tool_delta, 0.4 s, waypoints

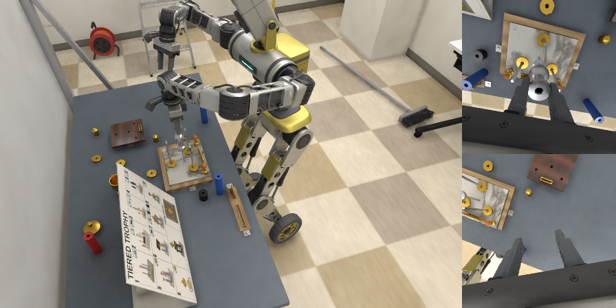R -307 813 1259, -20 95 -22, -76 0 66, 50. L -236 885 977, 0 100 0, -28 0 96, 29. Base. Camera 1106, -3 73 68, 100 4 0

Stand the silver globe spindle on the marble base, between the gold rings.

R500500500500500500500 L500500567500500500490 B500500500
